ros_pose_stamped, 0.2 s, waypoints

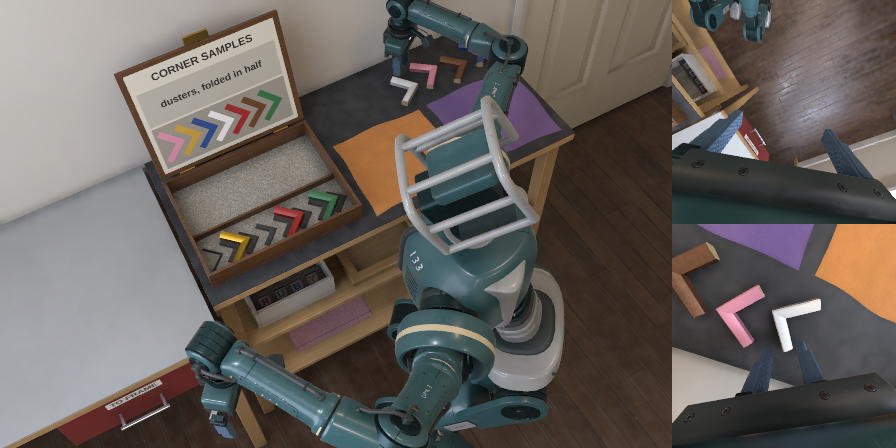R 257 -669 71, 2 0 -100, 27 96 0, 34. L 386 388 306, 0 0 -100, 0 100 0, 110. Base. Camera 39 806 1521, 17 -54 -83, -98 -19 -8
right_pose: {position: {x: 0.2568, y: -0.6695, z: 0.0710}, orientation: {x: 0.134, y: 0.991, z: 0.001, w: 0.008}}
right_gripper: {position: 0.0338}
left_pose: {position: {x: 0.3862, y: 0.3881, z: 0.3055}, orientation: {x: -0.001, y: 1.000, z: 0.000, w: 0.000}}
left_gripper: {position: 0.1100}
base: {forward: 0.0000, left: 0.0000, turn_left: 0.000}

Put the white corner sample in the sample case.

right_pose: {position: {x: 0.2578, y: -0.6692, z: 0.0570}, orientation: {x: 0.135, y: 0.991, z: 0.001, w: 0.008}}
